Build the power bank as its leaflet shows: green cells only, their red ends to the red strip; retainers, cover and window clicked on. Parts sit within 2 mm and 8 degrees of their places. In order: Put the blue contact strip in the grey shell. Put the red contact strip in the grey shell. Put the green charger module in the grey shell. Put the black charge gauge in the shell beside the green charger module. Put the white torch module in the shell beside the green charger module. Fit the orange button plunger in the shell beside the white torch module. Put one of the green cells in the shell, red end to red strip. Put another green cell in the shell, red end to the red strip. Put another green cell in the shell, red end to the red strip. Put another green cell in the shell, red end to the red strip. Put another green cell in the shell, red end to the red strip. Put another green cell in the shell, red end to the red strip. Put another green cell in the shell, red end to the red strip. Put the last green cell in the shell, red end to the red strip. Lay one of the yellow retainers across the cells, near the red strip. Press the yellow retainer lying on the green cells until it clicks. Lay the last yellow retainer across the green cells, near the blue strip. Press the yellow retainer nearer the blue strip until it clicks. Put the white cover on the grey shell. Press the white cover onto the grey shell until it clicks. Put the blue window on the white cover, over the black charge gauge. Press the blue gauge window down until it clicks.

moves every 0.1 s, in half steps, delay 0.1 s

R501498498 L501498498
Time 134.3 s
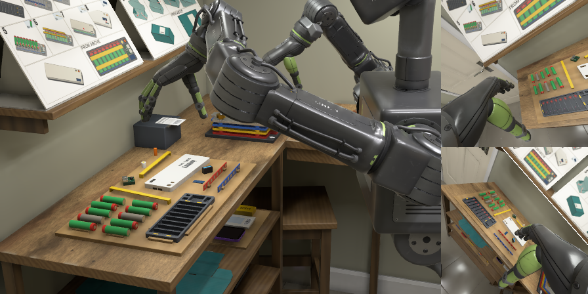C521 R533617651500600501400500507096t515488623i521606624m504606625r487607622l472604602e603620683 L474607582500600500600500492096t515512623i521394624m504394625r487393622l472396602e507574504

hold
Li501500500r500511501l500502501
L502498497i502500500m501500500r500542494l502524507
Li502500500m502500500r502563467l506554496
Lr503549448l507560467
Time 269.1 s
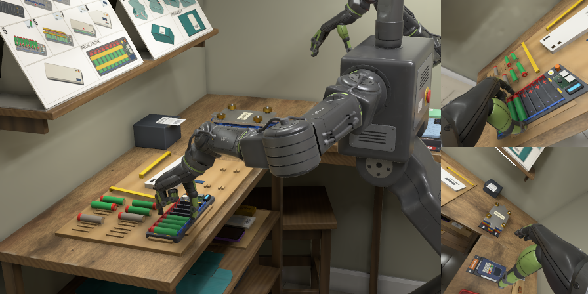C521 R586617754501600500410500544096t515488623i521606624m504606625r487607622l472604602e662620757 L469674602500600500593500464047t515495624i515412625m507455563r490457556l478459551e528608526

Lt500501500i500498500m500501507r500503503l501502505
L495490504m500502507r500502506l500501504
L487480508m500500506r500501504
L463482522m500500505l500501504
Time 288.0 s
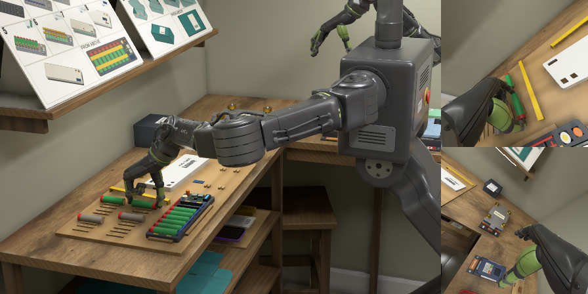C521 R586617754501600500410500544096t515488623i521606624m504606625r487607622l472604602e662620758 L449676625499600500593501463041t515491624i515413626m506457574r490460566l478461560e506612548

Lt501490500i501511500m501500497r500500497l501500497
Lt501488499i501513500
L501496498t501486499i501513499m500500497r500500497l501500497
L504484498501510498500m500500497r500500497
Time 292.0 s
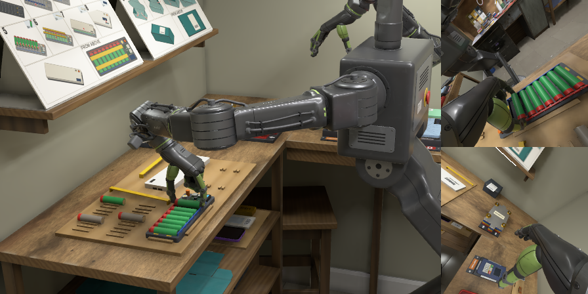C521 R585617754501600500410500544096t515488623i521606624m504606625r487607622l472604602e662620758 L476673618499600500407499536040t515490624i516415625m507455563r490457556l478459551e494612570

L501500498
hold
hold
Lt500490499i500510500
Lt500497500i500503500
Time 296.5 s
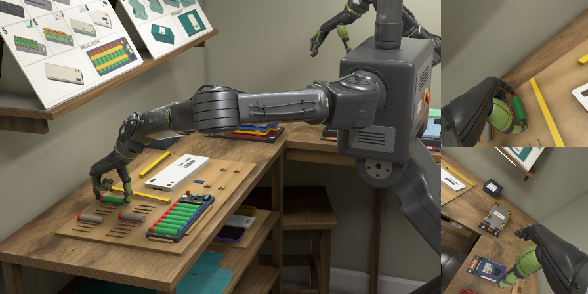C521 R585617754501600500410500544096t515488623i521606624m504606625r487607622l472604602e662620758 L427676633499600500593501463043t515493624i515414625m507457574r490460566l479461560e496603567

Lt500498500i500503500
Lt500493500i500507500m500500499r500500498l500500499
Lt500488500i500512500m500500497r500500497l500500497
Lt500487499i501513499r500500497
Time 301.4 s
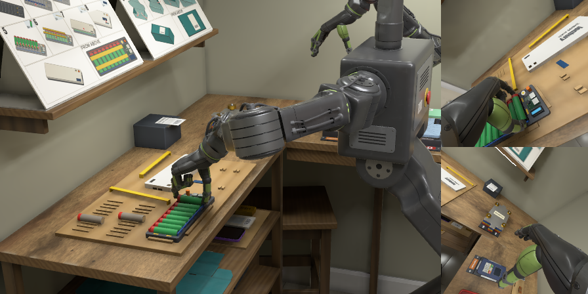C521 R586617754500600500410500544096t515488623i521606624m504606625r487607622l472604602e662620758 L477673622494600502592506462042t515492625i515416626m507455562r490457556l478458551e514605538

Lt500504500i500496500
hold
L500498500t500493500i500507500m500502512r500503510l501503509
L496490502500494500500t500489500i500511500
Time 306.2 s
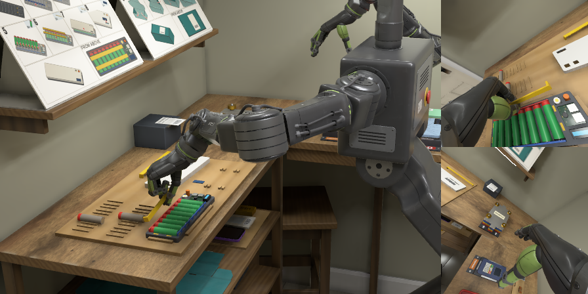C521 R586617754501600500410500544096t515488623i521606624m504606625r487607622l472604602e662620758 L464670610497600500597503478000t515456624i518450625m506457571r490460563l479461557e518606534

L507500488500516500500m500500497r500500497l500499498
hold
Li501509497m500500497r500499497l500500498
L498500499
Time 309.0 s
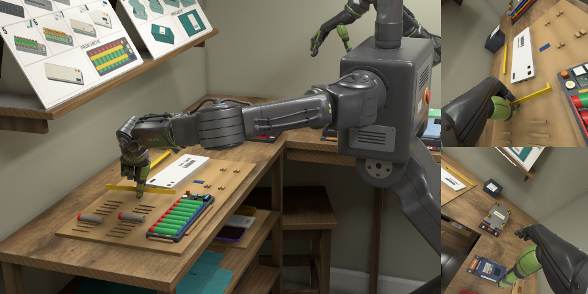C521 R586617754501600500410500544096t515488623i521606624m504606625r487607622l472604602e662620758 L444677639485599501500501400000t514456624i517450625m506455563r490457556l478458551e498609561

hold
hold
Lt501495498i500505498
Lt500501500i500501500
L501498498t500502500i500498500
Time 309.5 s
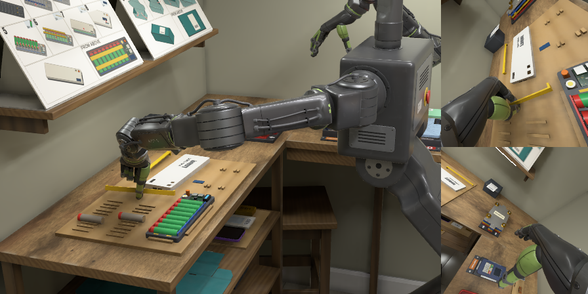C521 R586617754501600500410500544096t515488623i521606624m504606625r487607622l472604602e662620758 L444677639485599501500501400000t514457624i517450625m506455563r490457556l478458551e498609562

Lt500503500i499496500
Lt501506500i499491500m500501503r500501502l500501501
Lt501506500m500503504r500504503l501502505
Lt501505500i499492500m500500505r500501505l500501504
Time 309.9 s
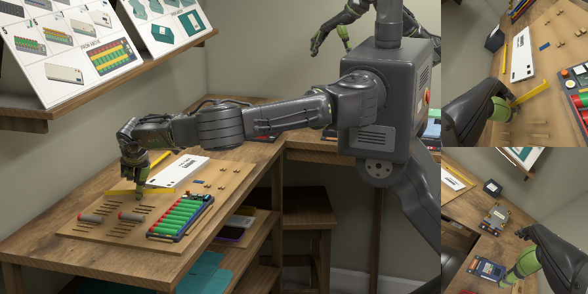C521 R586617754501600500410500544096t515488623i521606624m504606625r487607622l472604602e662620758 L444677639485599501500501400000t514462624i516446625m506455564r490457556l478459551e498609561

Li499495500m500500503r500501504l501502504
Lm500500502r500499505l501501504
Li500500501m500500502l501500504
Li500501500m500500502r500500503
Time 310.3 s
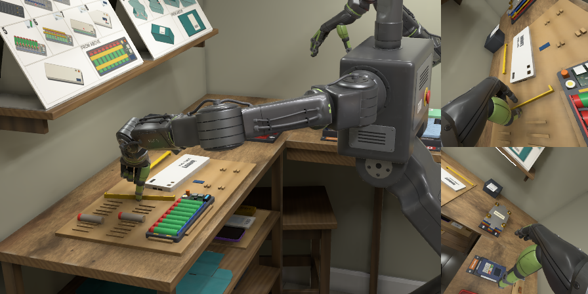C521 R586617754501600500410500544096t515488623i521606624m504606625r487607622l472604602e662620758 L444677639485599501500501400004t515466624i515438625m506456569r490459562l479461557e498609561

Li500501500m500500502r500500502
Lm500500502
Lm500500502r500501501
Lm500500502
L494492501500494500500t500501500i500499500m500500502
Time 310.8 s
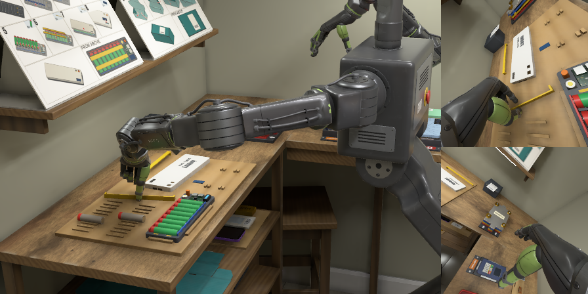C521 R586617754501600500410500544096t515488623i521606624m504606625r487607622l472604602e662620758 L444677639485599501500501400004t515467624i516439625m507456572r490460566l479461559e498609561

L482478504500486497500
L460470513500468493500
L435474523501448488500
L418484528502436487500e479478567
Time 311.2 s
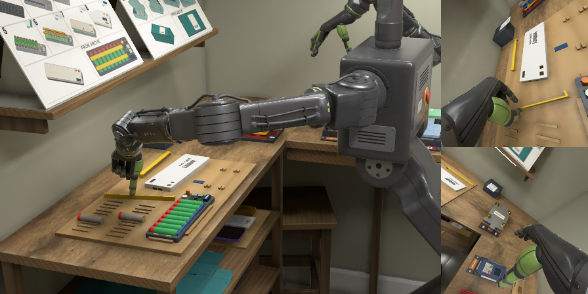C521 R586617754501600500410500544096t515488623i521606624m504606625r487607622l472604602e662620758 L438673640489599499517501401005t515467624i516438625m507456574r490460566l479461559e497607564

L414492528504432488500
L425496523506440492500
L450498517505458494500
L474500505502478497500
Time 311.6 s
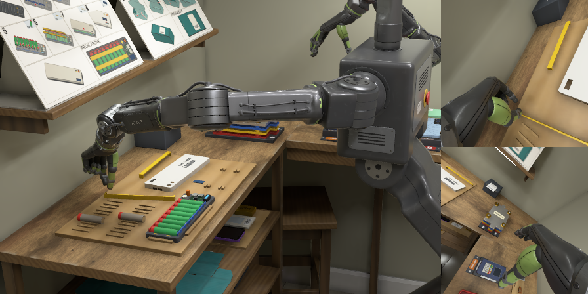C521 R585617755501600500410500544096t515488623i521606624m504606625r487607622l472604602e662620758 L422672647498600500558501419005t515468624i516438625m507456574r490460566l479461559e492605579

L490498500
L498498499502498501500
hold
hold
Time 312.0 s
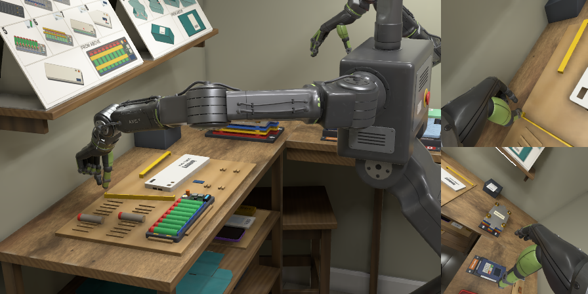C521 R586617754501600500410500544096t515488623i521606624m504606625r487607622l472604602e662620758 L419672647499600501563501423005t515468624i516438625m507456574r490460566l479461559e492605582

hold
hold
L502496497
hold
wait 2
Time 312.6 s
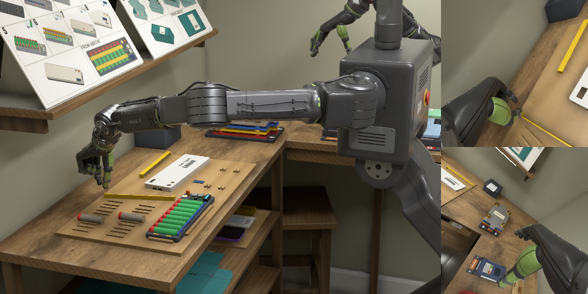C521 R585617754501600500410500544096t515488623i521606624m504606625r487607622l472604602e662620758 L420672647499600501563501423005t515468624i516438625m507456574r490460566l479461559e492605582

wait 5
L501506498
L501512498
L501516498
L500514497500498500500
L500508497
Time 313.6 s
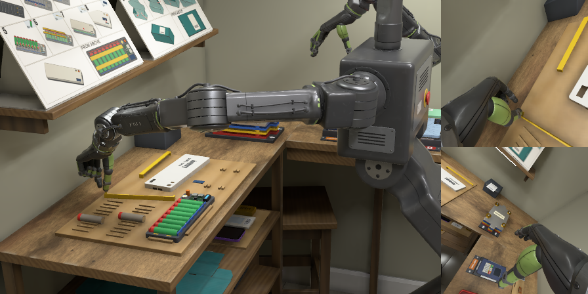C521 R585617754501600500410500544096t515488623i521606624m504606625r487607622l472604602e662620758 L420674647499600501563501423005t515468624i516438625m507456574r490460566l479461559e492607582

L501506498
L502506501
L502506501
L500506503
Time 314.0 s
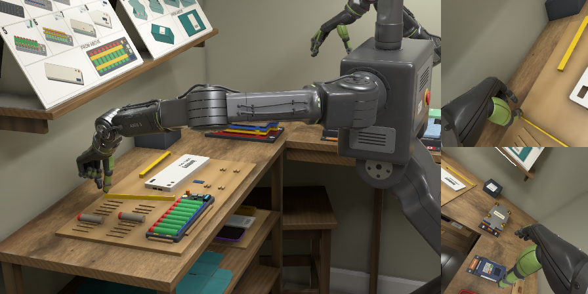C521 R586617754501600500410500544096t515488623i521606624m504606625r487607622l472604602e662620758 L420674647499600501564501423006t515468624i516438625m507456574r490460566l479461559e492607583

L502506504t501500501
L504506505
L504508505t502498500
L504508505t503497500
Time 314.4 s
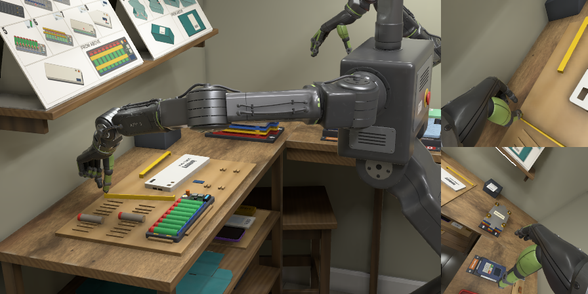C521 R586617754501600500410500544096t515488623i521606624m504606625r487607622l472604602e662620758 L420674648499600501564501423008t513470625i516438625m507456574r490460566l479461559e491607584

L504510505t504497500
L502512507t504497500
L502512504
L500504503t501501500
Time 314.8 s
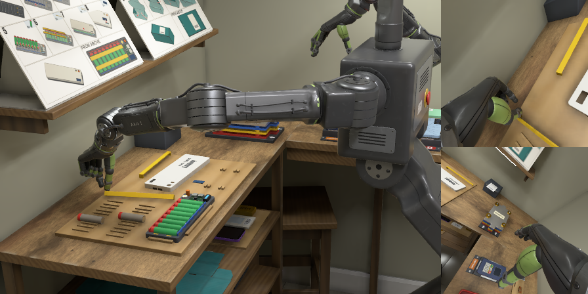C521 R586617754501600500410500544096t515488623i521606624m504606625r487607622l472604602e662620758 L420675650499600501564501423004t516466625i516438625m507456574r490460566l479461559e491607585

L502500504t499502500
hold
hold
L502492501t499501500
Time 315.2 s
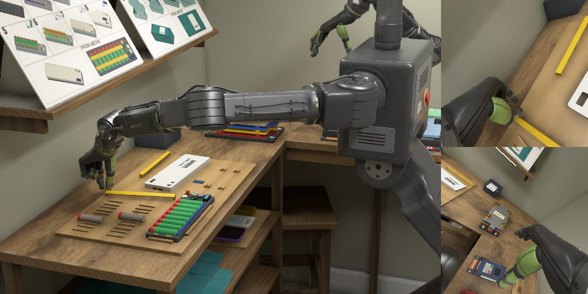C521 R585617754501600500410500544096t515488623i521606624m504606625r487607622l472604602e662620758 L420676651499600501564501423005t516467625i516438625m507456574r490460566l479461559e491608586

L502488501
L502484501
L502480501
L502476501
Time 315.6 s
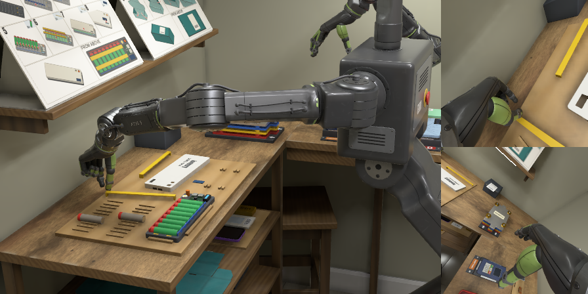C521 R585617754501600500410500544096t515488623i521606624m504606625r487607622l472604602e662620758 L420675652499600501564501423006t515468625i516438625m507456574r490460566l479461559e491607586

L503478500e500484500
L501486498e500484503
Le502492501
hold
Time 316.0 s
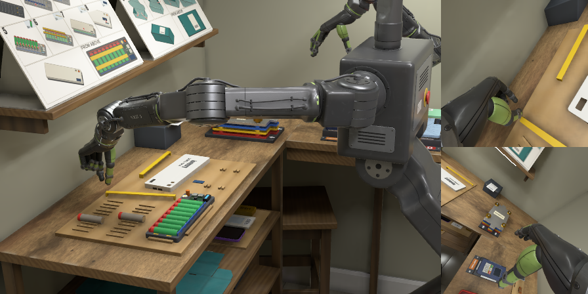C521 R585617754501600500410500544096t515488623i521606624m504606625r487607622l472604602e662620758 L420671652499600501564501423006t515468625i516438625m507456574r490460566l479461559e491604586

hold
hold
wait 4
L513496492500514500500t500503500i500498500
L529496485500530500500
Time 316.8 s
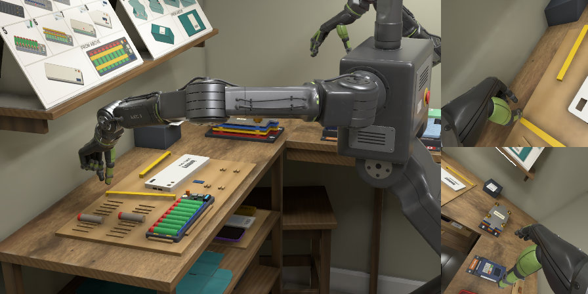C521 R585617754501600500410500544096t515488623i521606624m504606625r487607622l472604602e662620758 L420671652499600501564501423006t515468625i516438625m507456574r490460566l479461559e491604586

L553498473500556500500
L572498464500576500500
L583504460500586500500e508522456
L581510463500586500500
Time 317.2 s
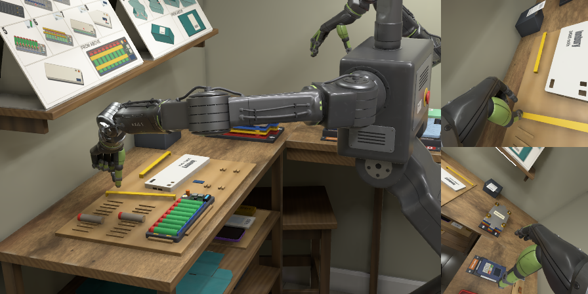C521 R586617754501600500410500544096t515488623i521606624m504606625r487607622l472604602e662620758 L431671647499600500531500405010t515471625i516436625m507456574r490460566l479461559e493608576

L563508473501566498500
L542506481501542498500
L520502490501522498500
hold
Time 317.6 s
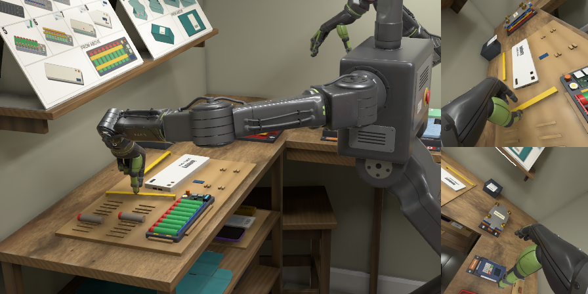C521 R585617754501600500410500544096t515488623i521606624m504606625r487607622l472604602e662620758 L444673641499600501483500401010t515471625i516436625m507456574r490460566l479461559e494611571

hold
hold
hold
hold
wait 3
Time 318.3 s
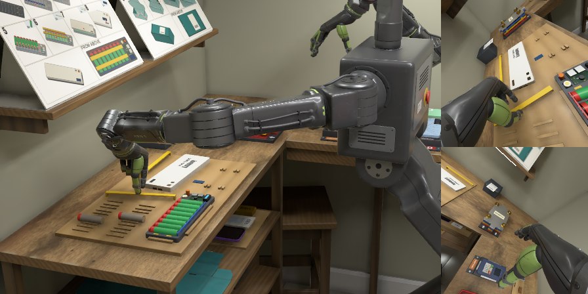C521 R585617754501600500410500544096t515488623i521606624m504606625r487607622l472604602e662620758 L445673641500600501479501402010t515471625i516436625m507456574r490460566l479461559e494612572

L501504498
L501512498
L500518497
L498516499
L500510500
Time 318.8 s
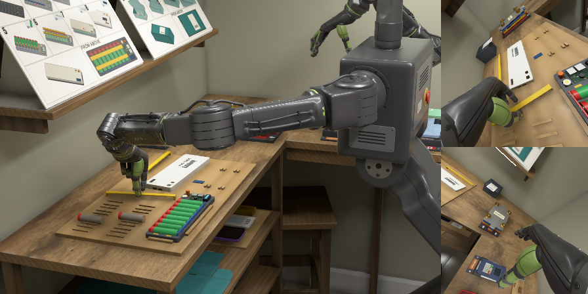C521 R586617754501600500410500544096t515488623i521606624m504606625r487607622l472604602e662620758 L444676641500600501479501402010t515471625i516436625m507456574r490460566l479461559e494613572

hold
L501498498
hold
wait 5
L502498497506500499500
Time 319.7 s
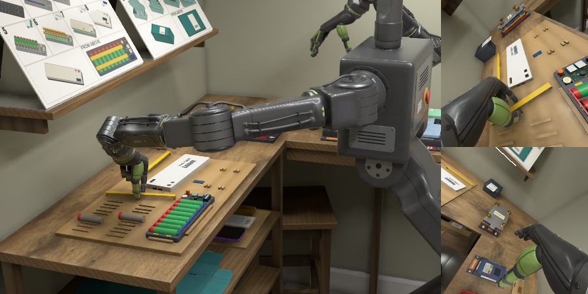C521 R585617754501600500410500544096t515488623i521606624m504606625r487607622l472604602e662620758 L444677641500600501479501402010t515471625i516436625m507456574r490460566l479461559e494614573

L502496497510500497500t500494500i500505500
L501498496508500499500
Lt499494500i500505500
Lt500494500i501505500
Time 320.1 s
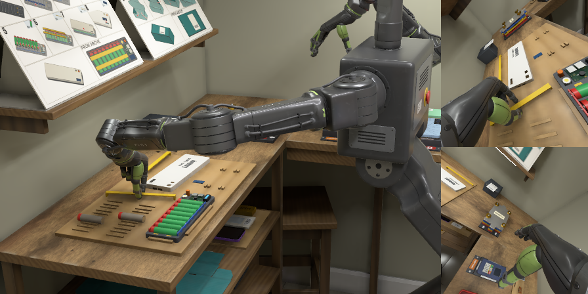C521 R585617754501600500410500544096t515488623i521606624m504606625r487607622l472604602e662620758 L445677641501600506479505402004t515467625i516440626m507456574r490460566l479461559e494615571

Lt500498499i500502499
Lt501494498i501506498m500500499r500500499l500500499
Lt501490496i501510496m500500497r500500497l500500497
Lt501488496i502511496
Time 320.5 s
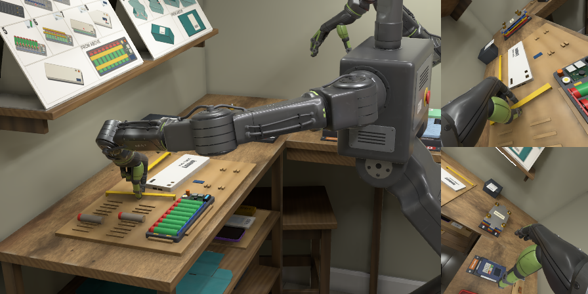C521 R586617754501600500410500544096t515488623i521606624m504606625r487607622l472604602e662620758 L444677641500600506480506402001t515465625i516442625m507456574r490460566l479461559e494615571

Li502511496m500500497r500500497l501500497
Lm500500497r500500497
Lm500500497r500500497l501499498
Lm500500497r500500497l500500498
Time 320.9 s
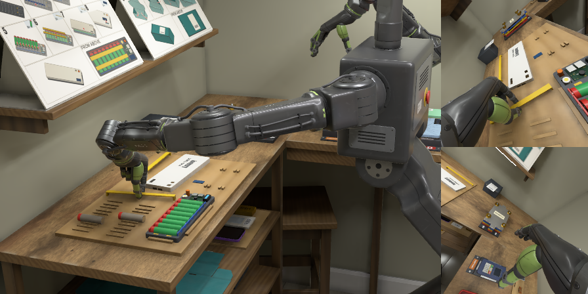C521 R585617754501600500410500544096t515488623i521606624m504606625r487607622l472604602e662620758 L444677641500600506480506402000t515464624i516442625m507456570r490460562l479460555e494615571

hold
L501494498500498500500m500500497r500499497l500500498
L508478489500488500500
L515462476500474500500m500500497l500499498e519466442
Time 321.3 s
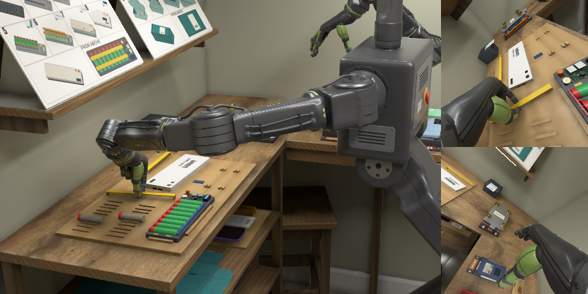C521 R585617754501600500410500544096t515488623i521606624m504606625r487607622l472604602e662620758 L445676641500600506481506402000t515464624i516442625m507456566r491460558l479460553e494615571

L527462455500452500500r499499499
L539472439498434499500
L544484435500430500500t502489496m500499499r500498499l500499499
L542492441501432498500
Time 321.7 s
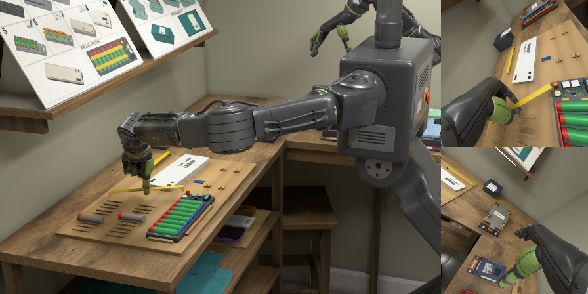C521 R586617754501600500410500544096t515488623i521606624m504606625r487607622l472604602e662620758 L450670630498600504519505402000t515464624i516442625m507456564r490459557l478459551e502607553

L540498447501436498500
L539500449501438498500
L537500448501436498500
L536502442498430499500
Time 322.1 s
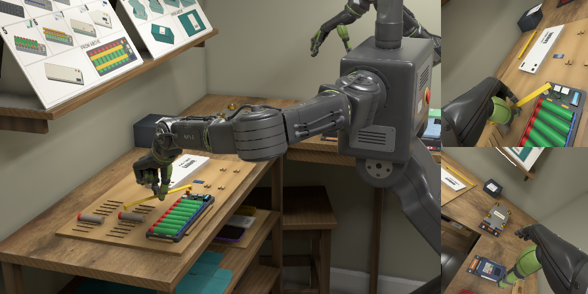C521 R586617754501600500410500544096t515488623i521606624m504606625r487607622l472604602e662620758 L459669618496600505562506422001t516464624i516442625m507455563r490457556l478458550e515605537

L536504439499428502500
L529502452499442502500
L519502469500460500500
L508502483500480500500
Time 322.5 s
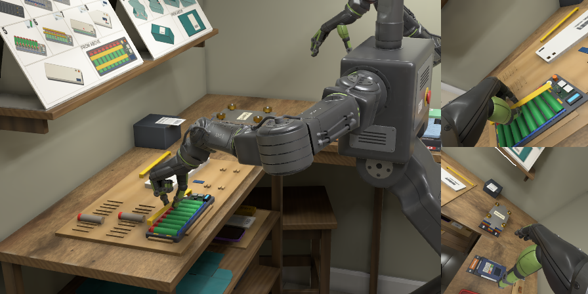C521 R586617754500600500410500544096t515488623i521606624m504606625r487607622l472604602e662620758 L466670607494600503590506457001t516464624i516442625m507455563r490457556l478458550e525608528

hold
hold
hold
hold
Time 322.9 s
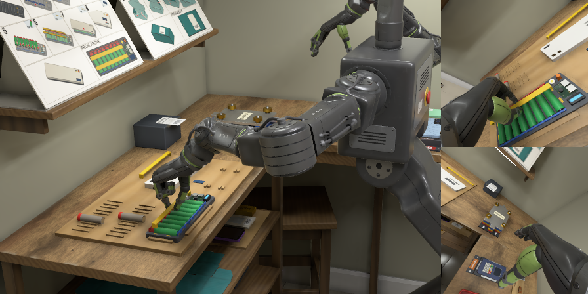C521 R586617754501600500410500544096t515488623i521606624m504606625r487607622l472604602e662620758 L467670605494600502592507462001t516464624i516442625m507455563r490457556l478458550e527609527

hold
L498500503
hold
hold
hold
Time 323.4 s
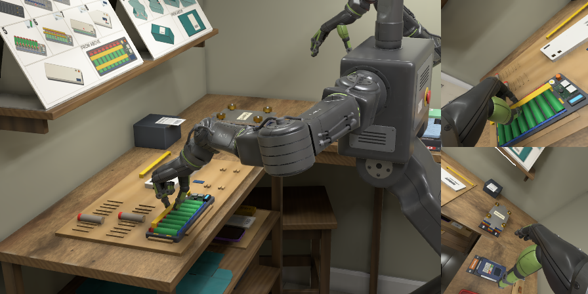C521 R586617754501600500410500544096t515488623i521606624m504606625r487607622l472604602e662620758 L467670606494600502592506462001t516464624i516442625m507455563r490457556l478458550e526608528

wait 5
L498506499498496499500
L500514497497496498500
L500514497
L500508500
hold
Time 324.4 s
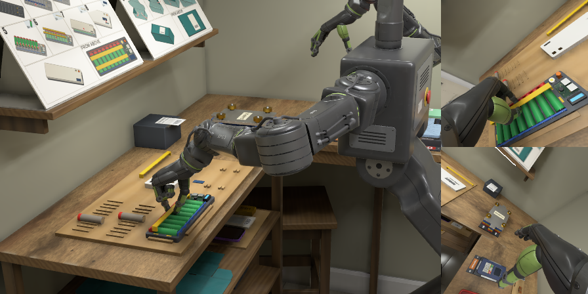C521 R586617754501600500410500544096t515488623i521606624m504606625r487607622l472604602e662620758 L467673605495600501593505464001t516464624i516442625m507455563r490457556l478458550e525608528

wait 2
Lt501494498i501506498
Lt501500500i500501500
Lt500502500i500498500
Lt500503500i500497500
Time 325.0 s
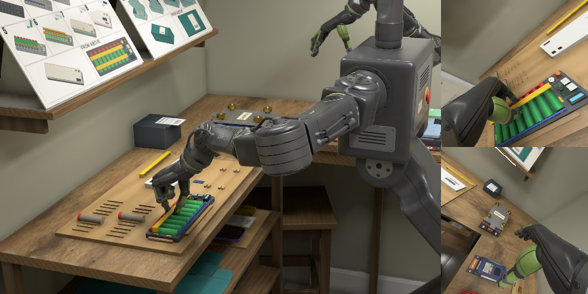C521 R586617754501600500410500544096t515488623i521606624m504606625r487607622l472604602e662620758 L467673606495600501593505463002t516465624i516442625m507455563r490457556l478458550e525609529

hold
hold
Lt500501500i499498500m500502503r500500503l500501503
Lm500501503r500501504
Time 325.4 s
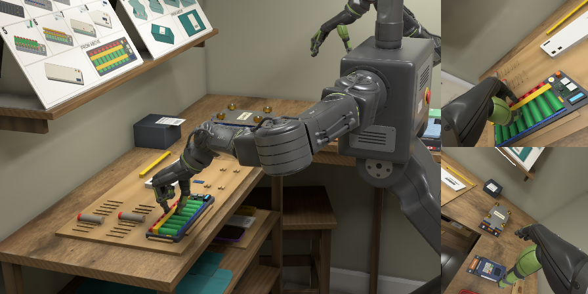C521 R586617754501600500410500544096t515488623i521606624m504606625r487607622l472604602e662620758 L467673606495600501593505463006t516468624i516439625m507455563r490457556l478458550e525609529

L498496499500498497500t499501500m499501507r500502507l501502506
L497488500498498493500m499499505r499501504l500501503
L496486502499500492500t500496500i501505500m500500507r500501506l501501505
Lm500500505
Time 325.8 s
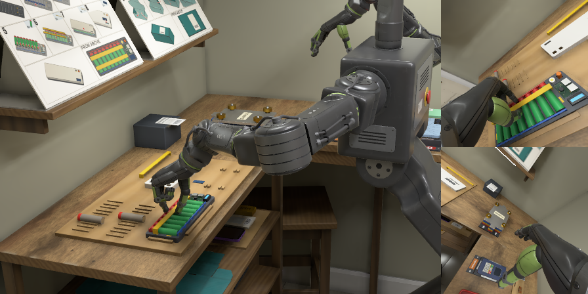C521 R586617754501600500410500544096t515488623i521606624m504606625r487607622l472604602e662620758 L467672605497600500593503464007t515469624i515437625m506456569r490459562l478460556e524608529

Li500505500
Lt500497500i500505500l500500501
Lt499497500i500505500
Lt500497500i501505500
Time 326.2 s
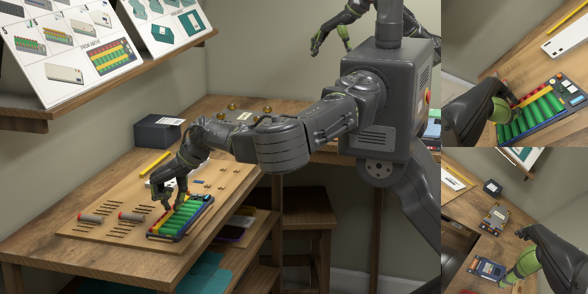C521 R586617754501600500410500544096t515488623i521606624m504606625r487607622l472604602e662620758 L466671606499600500593501464000t516464624i516443626m506457574r491460566l479461559e524608529

Lt500497500i501505499
Lt500497500
Lt500496500i500502500
Lt500496500
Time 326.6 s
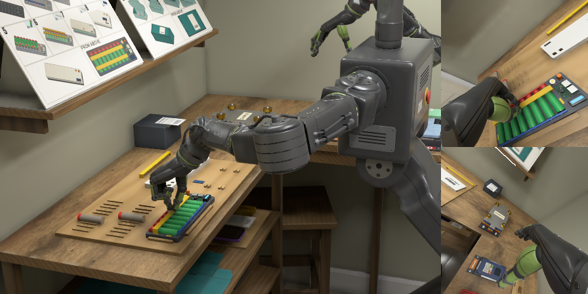C521 R586617754501600500410500544096t515488623i521606624m504606625r487607622l472604602e662620758 L466671606499600500593501464000t515461624i517448625m506456574r491460566l479461560e524608529

Lt500496499i500504499r500500499
Lt500495498i501506498m500500498r500500497l500500498
Li501506498m500500497l500500497
L500502500i501506498m500500497r500500497
